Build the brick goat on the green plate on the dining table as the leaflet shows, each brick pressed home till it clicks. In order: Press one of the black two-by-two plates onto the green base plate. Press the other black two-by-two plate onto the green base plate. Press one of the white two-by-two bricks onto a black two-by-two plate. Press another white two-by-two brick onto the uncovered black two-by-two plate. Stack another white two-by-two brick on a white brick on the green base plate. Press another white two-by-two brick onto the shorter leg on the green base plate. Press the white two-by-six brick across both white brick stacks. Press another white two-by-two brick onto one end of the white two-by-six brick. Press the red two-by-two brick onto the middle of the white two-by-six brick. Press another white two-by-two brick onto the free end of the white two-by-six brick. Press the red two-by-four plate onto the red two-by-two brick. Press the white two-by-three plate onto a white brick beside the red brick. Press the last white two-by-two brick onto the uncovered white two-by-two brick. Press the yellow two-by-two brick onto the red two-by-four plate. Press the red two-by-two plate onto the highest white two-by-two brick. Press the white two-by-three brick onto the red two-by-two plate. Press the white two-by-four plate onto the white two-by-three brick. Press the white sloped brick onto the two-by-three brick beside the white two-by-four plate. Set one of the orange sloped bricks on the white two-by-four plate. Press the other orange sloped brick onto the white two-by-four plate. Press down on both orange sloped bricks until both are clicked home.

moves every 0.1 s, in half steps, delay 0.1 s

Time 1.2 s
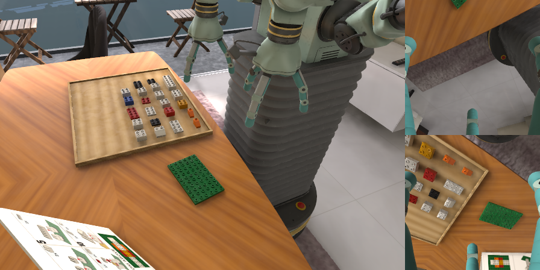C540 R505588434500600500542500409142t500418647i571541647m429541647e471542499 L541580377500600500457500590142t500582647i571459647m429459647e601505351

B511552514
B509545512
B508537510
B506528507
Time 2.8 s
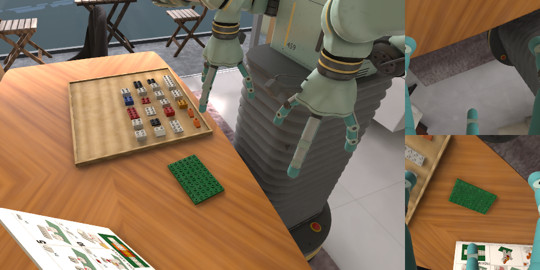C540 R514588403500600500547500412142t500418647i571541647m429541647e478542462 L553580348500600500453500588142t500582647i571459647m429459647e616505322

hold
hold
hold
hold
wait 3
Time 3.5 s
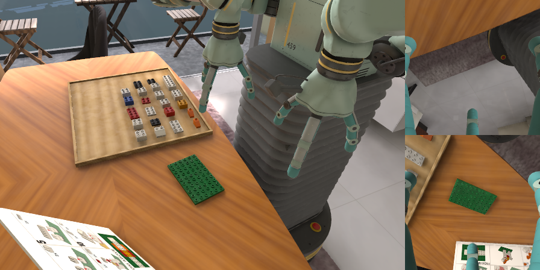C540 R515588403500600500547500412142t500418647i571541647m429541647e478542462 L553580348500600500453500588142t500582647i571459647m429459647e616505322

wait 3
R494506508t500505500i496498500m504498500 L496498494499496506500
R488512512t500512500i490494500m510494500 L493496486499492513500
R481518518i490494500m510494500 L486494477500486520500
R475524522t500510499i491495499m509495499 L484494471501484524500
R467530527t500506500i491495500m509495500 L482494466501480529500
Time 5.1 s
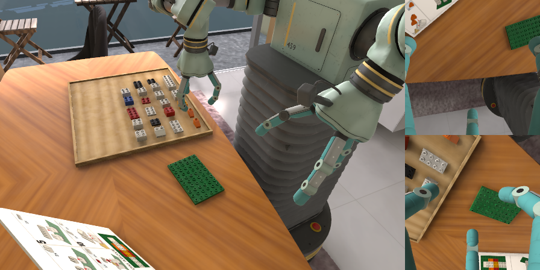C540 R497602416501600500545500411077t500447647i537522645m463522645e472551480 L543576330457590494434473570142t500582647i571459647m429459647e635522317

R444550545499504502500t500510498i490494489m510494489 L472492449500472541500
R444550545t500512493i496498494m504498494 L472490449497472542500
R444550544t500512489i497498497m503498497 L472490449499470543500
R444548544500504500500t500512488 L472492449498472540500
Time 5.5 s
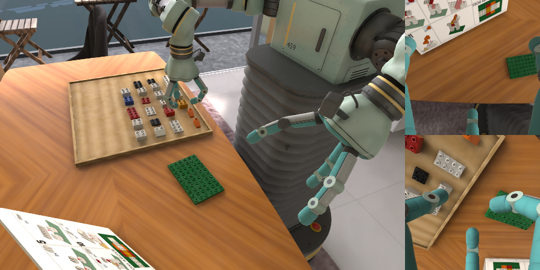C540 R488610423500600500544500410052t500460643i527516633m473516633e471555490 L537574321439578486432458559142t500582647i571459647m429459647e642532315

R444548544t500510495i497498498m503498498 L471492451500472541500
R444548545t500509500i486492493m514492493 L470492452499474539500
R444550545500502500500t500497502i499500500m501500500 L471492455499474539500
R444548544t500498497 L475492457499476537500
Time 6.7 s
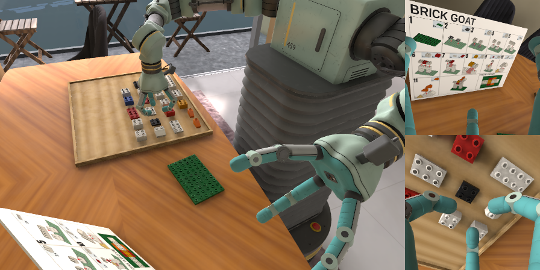C540 R465630439501600500541500409043t500470632i525515632m475515632e473566509 L525569301418539459446424536142t500582647i571459647m429459647e643543314

R496524505
hold
R501508503
hold
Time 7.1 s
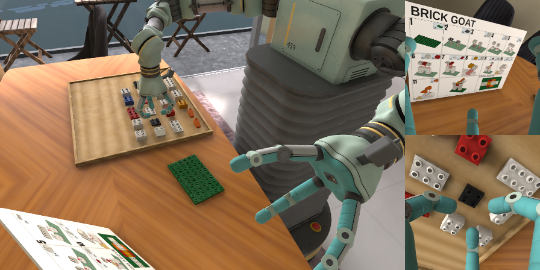C540 R464633440501600500541500409043t500470632i526515632m474515632e473568510 L525569300418539458446424536142t500582647i571459647m429459647e643544314

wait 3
R501502503
R502502505 L502502505
hold
hold
R501502503
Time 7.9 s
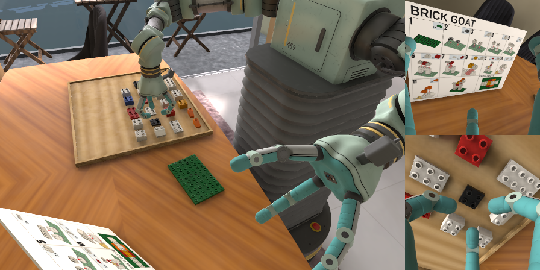C540 R464634440500600500541500409043t500470632i526515632m474515632e473568510 L525569301418539458446424536142t500582647i571459647m429459647e643544314

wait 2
R499518502500502500500
R499532502
R499546502499504502500
R500552500499502502500
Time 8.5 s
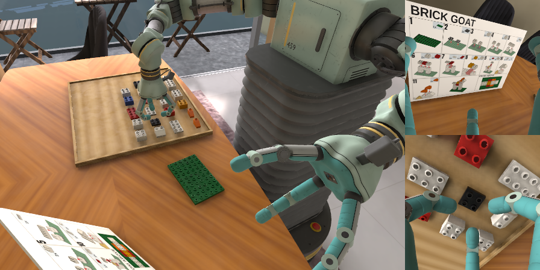C540 R464636440501600500540500408043t500470632i526515632m474515632e473569510 L525569301418539458446424536142t500582647i571459647m429459647e643544314

R502546501
R502536501
hold
hold
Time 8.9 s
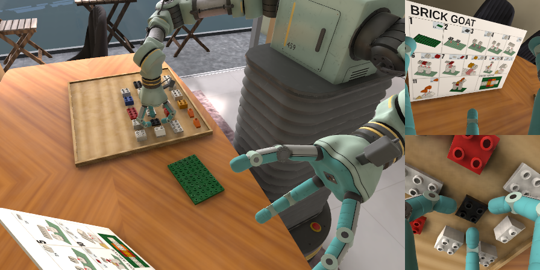C540 R464643440500600500539500408043t500470632i526515632m474515632e474573509 L525569301418539458446424536142t500582647i571459647m429459647e643544314

hold
R501504503
hold
hold
Rt500506500i496498500m504498500
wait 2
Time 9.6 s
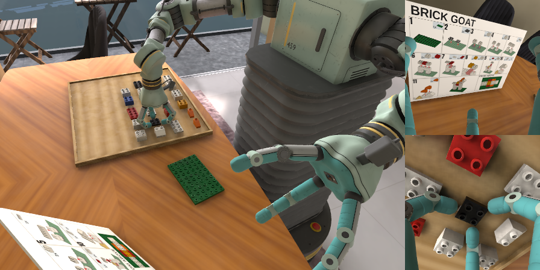C540 R464644440500600500539500408039t500473632i524514632m476514632e474574509 L525569301418539458446424536142t500582647i571459647m429459647e643544314

Rt500503500i496498500m504498500
Rt500502500i496498500m504498500
Rt500498500i500499500m500500501
Rt500500499i497498498m503498498
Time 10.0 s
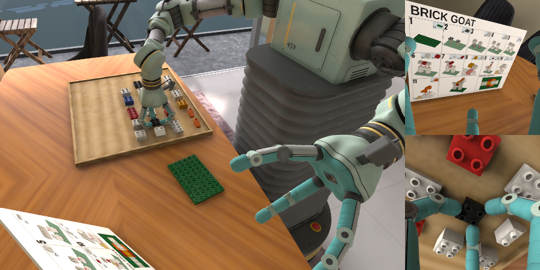C540 R464644440500600500539500408033t500477633i522513633m478513633e474574509 L525569301418539458446424536142t500582647i571459647m429459647e643544314

Rt500502498i494497496m506497496
Rt500504498i493496496m507496496
hold
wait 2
R501484503
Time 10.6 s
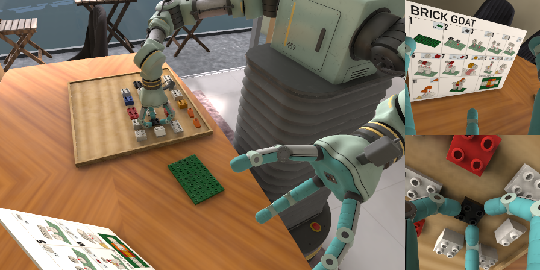C540 R464644440500600500539500408033t500476632i522512632m478512633e474574509 L525569301418539458446424536142t500582647i571459647m429459647e643544314

R503466499
R513446480
R528442455500498500500
R548456423500496500500
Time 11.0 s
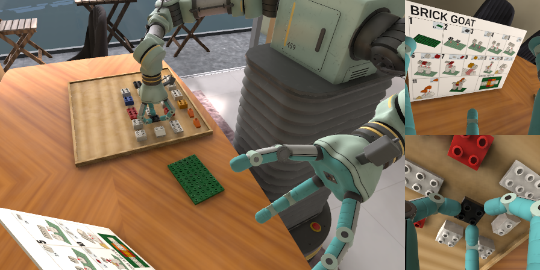C540 R465638439500600500539500408033t500476632i522512632m478512633e474572509 L525569301418539458446424536142t500582647i571459647m429459647e643544314

R565476399500494500500
R575492382500492500500
R577502376500492500500
R580504375500490500500
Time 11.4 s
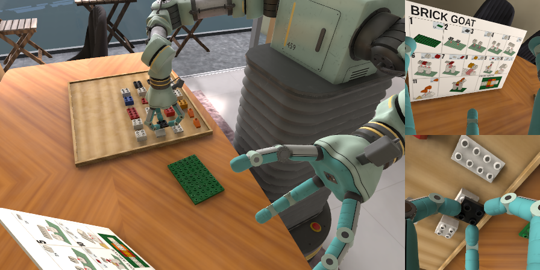C540 R474634423500600500542500409033t500476632i522512632m478512633e472570496 L525569301418539458446424536142t500582647i571459647m429459647e643544314

R580506375500490500500
R580506375498490499500
R580506375498490499500
R580506375498490499500
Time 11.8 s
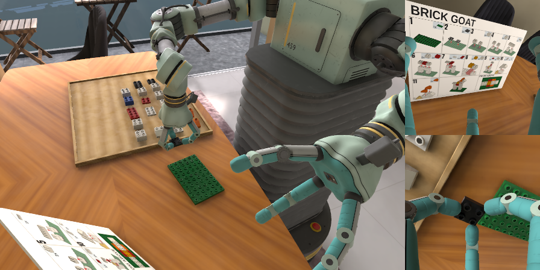C540 R487635402500600500547500412033t500476632i522512632m478512633e475572474 L525569301418539458446424536142t500582647i571459647m429459647e643544314

R580506375499490502500
R575508380499492502500
R571510389499494502500
R559516408498496499500
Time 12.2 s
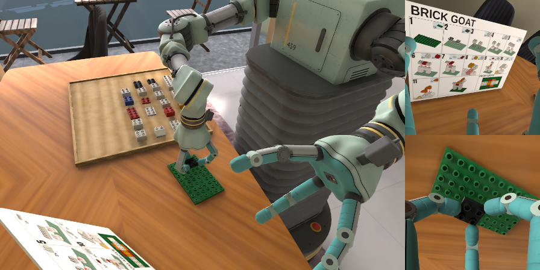C540 R498635384500600500551500414033t500476632i522512632m478512633e484573453 L525569301418539458446424536142t500582647i571459647m429459647e643544314

R548524429498496499500
R530530456 L500500504
R517530477
R506522492
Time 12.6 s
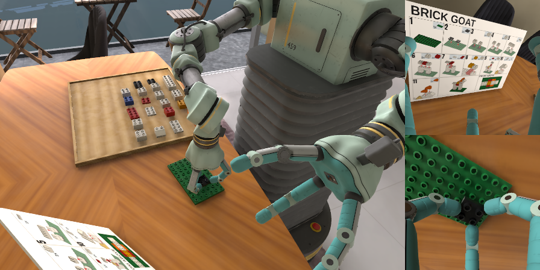C540 R506639370500600500553500415033t500476632i522512632m478512633e493574440 L525569301418539458446424536142t500582647i571459647m429459647e643543313

hold
hold
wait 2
R505508504501500503500
R507514503500500504500
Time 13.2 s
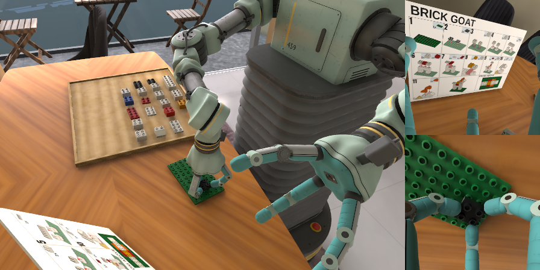C540 R507641370500600500553500415033t500476632i522512632m478512633e494576439 L525569301418539458446424536142t500582647i571459647m429459647e643543313

R507516503t500504498i493497496m508498496
R505512504501500503500
R500508504
R498504506
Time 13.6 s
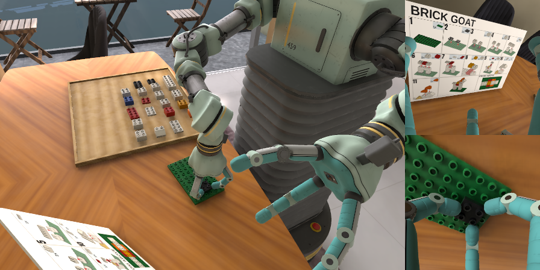C540 R508643370498600500553501415033t500476632i522512632m478512633e495577438 L525569301418539458446424536142t500582647i571459647m429459647e643543313

R499506506
R502506505
hold
R501506503
hold
R501504503
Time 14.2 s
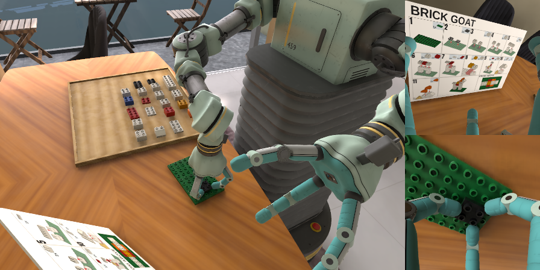C540 R508643370498600501553502415033t500476632i522512632m478513633e495577438 L525569301418539458446424536142t500582647i571459647m429459647e643543313

hold
hold
R501502503
R501500503
R501496503
R501494503
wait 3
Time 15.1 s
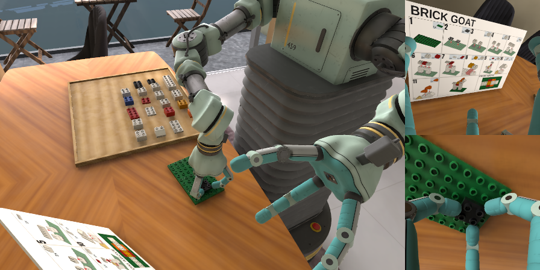C540 R508643370498600501553502415033t500476632i522512632m479513633e495577438 L525569301418539458446424536142t500582647i571459647m429459647e643543314

hold
R498502504497500501500
R498504504
hold
R501506503498500499500
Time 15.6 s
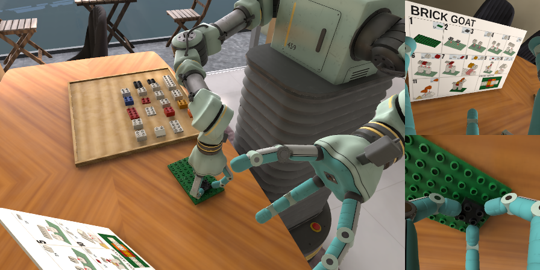C540 R508642370498600500553501415033t500476632i522512632m479513633e494577439 L525569301418539458446424536142t500582647i571459647m429459647e643543313

R498506504
R496506505
R498504506
R502502505
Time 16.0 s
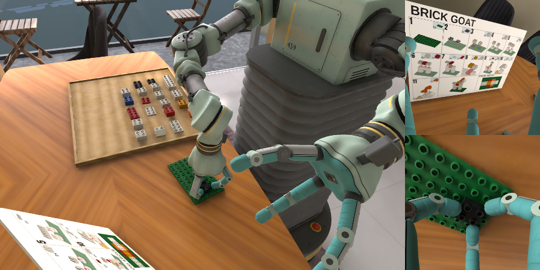C540 R507643370498600500553501415033t500476632i522512632m479513633e494577439 L525569301418539458446424536142t500582647i571459647m429459647e643543313

R505504504
R504504502
R502502501
R502500501
hold
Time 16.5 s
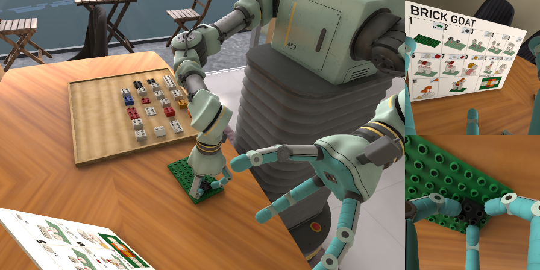C540 R507643370498600500553501415033t500476632i522512632m479513633e494578439 L525569301418539458446424536142t500582647i571459647m429459647e643543313

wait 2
Rt500502499i494497498m506498497
Rt500501500i498499499m502499499
Rt500499500i501500500m499500500
Rt500498500i502501500m498501500
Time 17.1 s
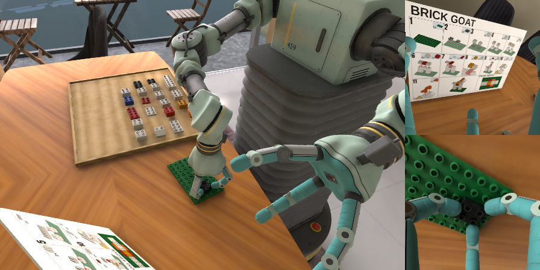C540 R507643370498600500553501415033t500476632i522512632m478513633e494577439 L525569301418539458446424536142t500582647i571459647m429459647e643543313

Rt500496500i503502500m497502500
Rt500496500m497502500
hold
hold
hold
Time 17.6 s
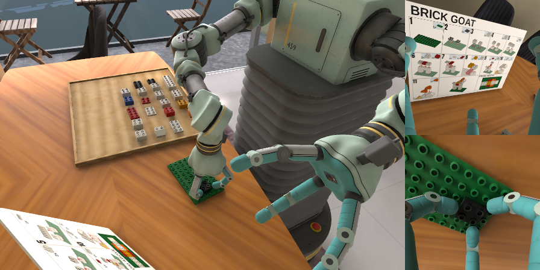C540 R507643370498600500553501415040t500472632i524514632m476514633e494577439 L525569301418539458446424536142t500582647i571459647m429459647e643543313

Rt500499501
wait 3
R501492503
R500484504
R498478504501500498500
R498480506500500496500
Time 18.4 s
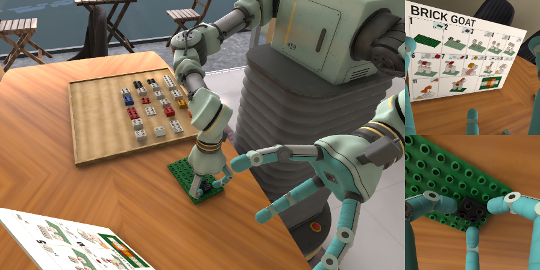C540 R507642370498600500553501415042t500471633i525514632m475515633e494577439 L525569301418539458446424536142t500582647i571459647m429459647e643543313

R498486506
hold
hold
hold
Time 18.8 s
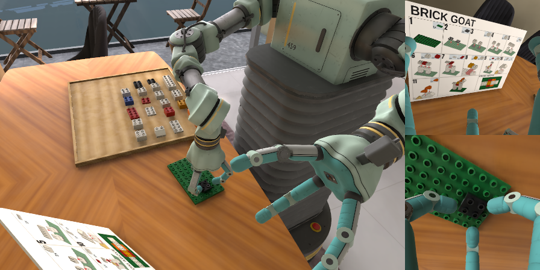C540 R507639371500600500553500415042t500471633i525514632m475515633e493575440 L525569301418539458446424536142t500582647i571459647m429459647e643543313

hold
Rt500509500i493496500m507496500
Rt500513500i490494500m510494500
Rt500512500i490494500m510494500
Rt500503500i496498500m504498500
Rt500502496i493496495m507496495
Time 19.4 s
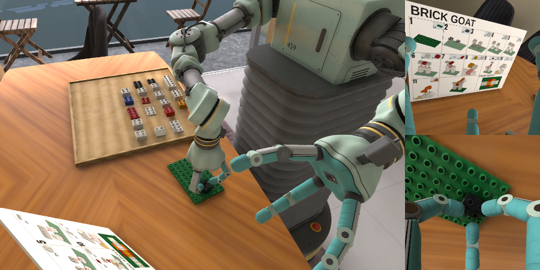C540 R507639371500600500553500415022t500482633i517509633m483510633e493575440 L525569301418539458446424536142t500582647i571459647m429459647e643543313

Rt500499500i497499500m503498500
Rt500502501i497499501
Rt500502502
Rt500504498i495497497m505497497
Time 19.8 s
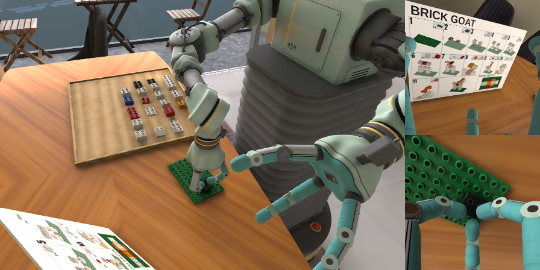C540 R507639371500600500553500415015t500483632i513507632m487507632e493575440 L525569301418539458446424536142t500582647i571459647m429459647e643543313

Rt500511492i485491488m515491488
R502506501t500501500i501500500m500500501
R502514501502500501500
R504522502m494504505
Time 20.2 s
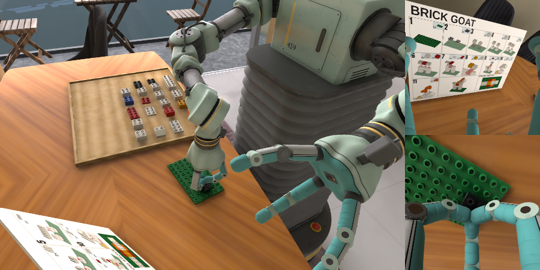C540 R507640371500600500553500415000t500490629i506503628m494503628e493575440 L525569301418539458446424536142t500582647i571459647m429459647e643543313

R504524502
R502522501i501501501
R501520503
R501520503m499501501
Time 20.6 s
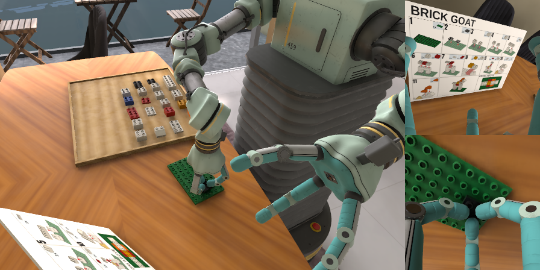C540 R507642371500600500553500415010t500487631i512506632m489506632e494577439 L525569301418539458446424536142t500582647i571459647m429459647e643543313

Rt500499502i500501501m499502501
R501512503i500502502
R501508503m498503502
R501502503t500498503i501502503m498503503
R501494503
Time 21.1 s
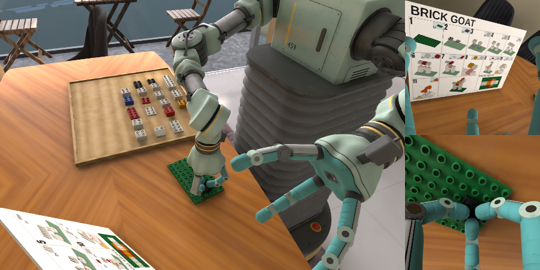C540 R507643371500600500553500415010t500487631i512506631m489506631e494577439 L525569301418539458446424536142t500582647i571459647m429459647e643543313

R501486503
R500476504i501502502m498502502
R500474504i500501500m499500500
Rt500501499i500500499m501499499
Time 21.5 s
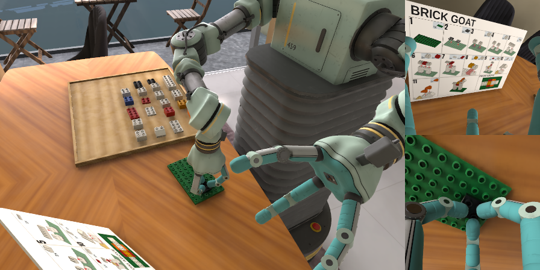C540 R507641370500600501553501415014t500485634i512508634m487508634e494576439 L525569301418539459446424536142t500582647i571459647m429459647e643543313

R501492503i500499499
Ri500499499
hold
hold
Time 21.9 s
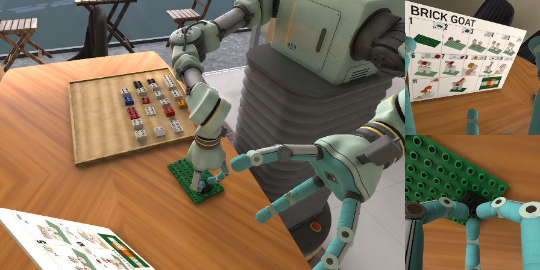C540 R507639371500600501553501415012t500486633i512507633m488508633e493574439 L525569301418539458446424536142t500582647i571459647m429459647e643543313

R495490517t500496500i503502500m497501500
R487480536t500488500i511506500m489506500
R474478565t500485500i513507500m487507500
R463482591500502500500t500489499
R455490616t500494500
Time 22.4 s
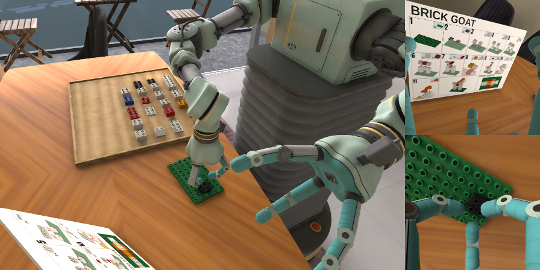C540 R505636375500600500553500415030t500476633i520511633m480512633e490573443 L525569301418539459446424536142t500582647i571459647m429459647e643543313

R449492628500504500500t500498500
R446494636500504500500i501501500
R445496639500504500500
R445496639501504498500
